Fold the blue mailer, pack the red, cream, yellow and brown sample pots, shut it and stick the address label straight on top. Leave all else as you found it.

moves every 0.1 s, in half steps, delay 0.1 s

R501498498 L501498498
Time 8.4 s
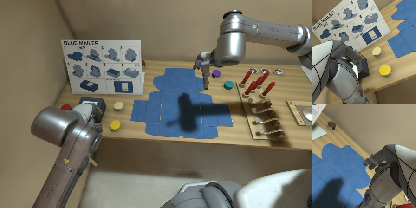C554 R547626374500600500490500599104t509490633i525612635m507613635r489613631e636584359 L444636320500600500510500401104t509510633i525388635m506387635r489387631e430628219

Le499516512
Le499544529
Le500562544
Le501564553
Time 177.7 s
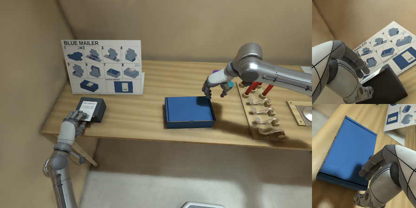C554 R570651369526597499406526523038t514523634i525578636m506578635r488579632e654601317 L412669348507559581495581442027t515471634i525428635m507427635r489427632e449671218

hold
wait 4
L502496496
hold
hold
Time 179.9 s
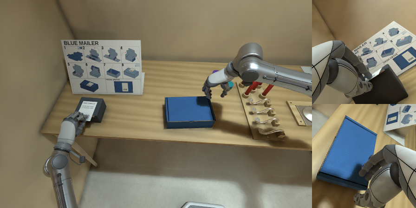C554 R570651368526597499406526523038t514523634i525578636m506578635r488579632e654601317 L412669347507558581495581442005t517460635i525440635m507439635r489443632e449671217

Lt502484493i498513496m500507498r500504498
L503500499t502478491i497514495m499508497r500504498
Lt502480492
Lt502482493
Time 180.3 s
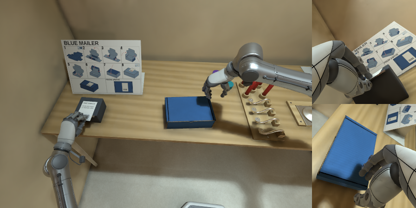C554 R570651368526597499406526523038t514523634i525578636m506578635r488579632e654601317 L412668347507558581495582442000t517458634i525443636m506441636r489444632e449671218

Lt501482493m500507496
Lt501482493
Lt501483493i498513494
Lt501483493
L503490499t501483493
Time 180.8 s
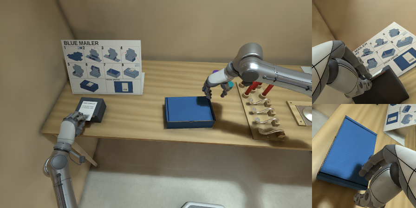C554 R570651368526597499406526523038t514523634i525578636m506578635r488579632e654601317 L412668347507558581495582443000t517457633i525443636m507441635r489445631e449671218

L503466499t501483494
L503444497t500484494
L503428497t500485494r500503499
L503418499498500504500t500486494
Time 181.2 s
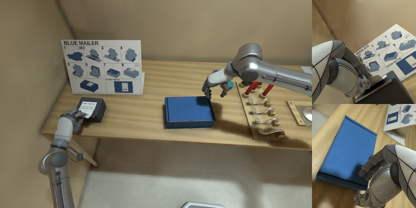C554 R570651369526597499406526523038t514523634i525578636m506578635r488579632e654601317 L412658348507559581495581442000t518455633i525444635m507443634r489447630e444666216

L503408503497500505500t500486494i497512495
L516408508499502506500t500486494
L535414510499502506500t500486494
L561436511499500506500t499492497i497508497m500503499
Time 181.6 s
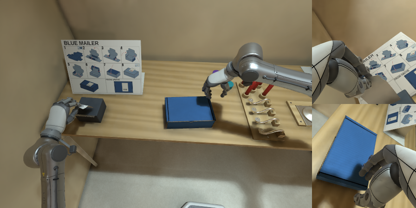C554 R570651369526597499406526523038t514523634i525578636m506578635r488579632e654601317 L417638350505561579490579440000t518456633i526445635m507443634r489448630e436656215

L588466510499500506500t499492497
L603488510t499491497
L607498512499502502500t499488496i498510496e553572542
L607500512499502502500t499486495i498511495m499504498
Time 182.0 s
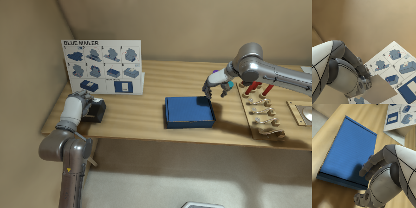C554 R570651368526597499406526523038t514523634i525578636m506578635r488579632e654601317 L436636352503562579488578439000t517457633i525445635m507444634r489448630e443666221

L608498510501500503500t500485494
L606498509500500504500t500484494i497512495m499506498
L606498509t499484494
L606500509499502502500t499485494
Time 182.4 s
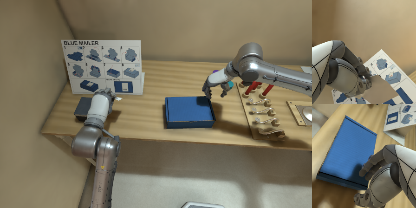C554 R570651368526597499406526523038t514523634i525578636m506578635r488579632e654601317 L459636354502562579487578439000t517456633i525445635m506444635r489448630e456678231

L606500509499502502500t499484494m500505497
L604498508498502504500t499484494e567538555
L606498509498502504500t499484494e573534556
L605498511498502504500t499484494e574528554
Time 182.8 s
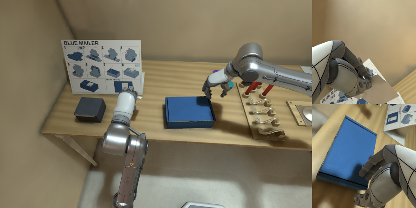C554 R570651369526597499406526523038t514523634i525578636m506578635r488579632e654601317 L482636357501563578485577438000t517457633i524445635m506444634r489448630e472687243

L606498509t499484494
L606500509499502502500t499485494
L606498509499502502500t498485494
L606498509498502504500t498485494
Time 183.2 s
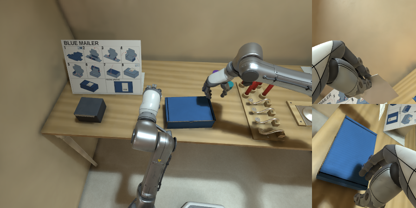C554 R570651369526597499406526523038t514523634i525578636m506578635r488579632e654601317 L504636359500563578483576438000t517457633i524445635m506444634r489448630e490692253

L606498509t498485494e562506537
L605500511498502504500t498485494e527496537
L603500510t498485494e516492538
L601502509499502502500t498485494e516490538
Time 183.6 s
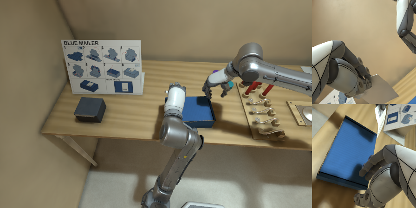C554 R570651369526597499406526523038t514523634i525578636m506578635r488579632e654601317 L527637362499564577481575437000t517457633i524446635m506444634r489448630e499692261

L598506508499502502500t498485494e509488537
L573520505t497485494e501494518
L537538502t497485494e499506484
L513534500500502500500t497485494
